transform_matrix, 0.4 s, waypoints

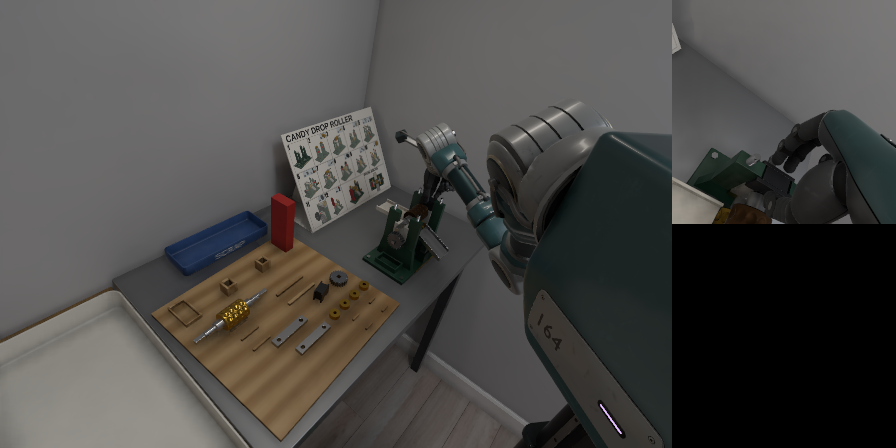R -90 -662 177, 0 0 -100, -77 -64 0, 26, tips 15 26 124, 23 67 125, 6 67 125, -10 40 66, -21 39 60. Base. Camera 351 146 703, -18 -78 -60, -98 14 11
matrix: 0.643 -0.766 0.004 -0.090 -0.766 -0.643 -0.004 -0.662 0.006 -0.001 -1.000 0.177; gripper: 0.026; thumb: 0.015 0.026 0.124; index: 0.023 0.067 0.125; middle: 0.006 0.067 0.125; ring: -0.010 0.040 0.066; little: -0.021 0.039 0.060
base: 0.000 0.000 0.000

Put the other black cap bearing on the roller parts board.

matrix: 0.642 -0.766 0.003 -0.090 -0.766 -0.642 -0.006 -0.662 0.007 0.002 -1.000 0.169; gripper: 0.005; thumb: 0.015 0.029 0.124; index: 0.023 0.062 0.125; middle: 0.006 0.062 0.125; ring: -0.010 0.041 0.066
